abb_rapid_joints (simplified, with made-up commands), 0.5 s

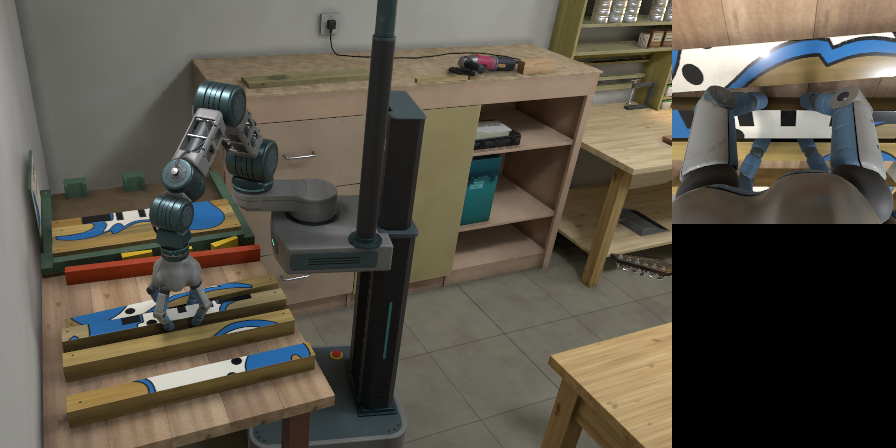R joints 3 -67 33 99 0 48 -85, 407 360 875, 0 0 -100, -85 52 0, 64, tips 0 -42 157, 42 0 157, 0 41 157, -41 0 157. Torso joints 589. Base. Camera 286 1529 1770, -17 -86 -49, -99 16 6
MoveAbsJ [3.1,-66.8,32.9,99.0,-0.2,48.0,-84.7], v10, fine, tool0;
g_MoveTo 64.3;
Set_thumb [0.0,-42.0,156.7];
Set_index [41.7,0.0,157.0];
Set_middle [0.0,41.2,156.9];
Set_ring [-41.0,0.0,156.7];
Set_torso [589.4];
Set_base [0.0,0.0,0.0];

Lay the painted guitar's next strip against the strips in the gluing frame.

MoveAbsJ [5.2,-64.6,23.8,99.5,-0.2,56.5,-78.4], v150, fine, tool0;
g_MoveTo 48.6;
Set_thumb [0.0,-29.8,152.9];
Set_index [20.4,0.0,150.0];
Set_middle [0.0,21.0,149.9];
Set_ring [-20.7,0.0,149.7];
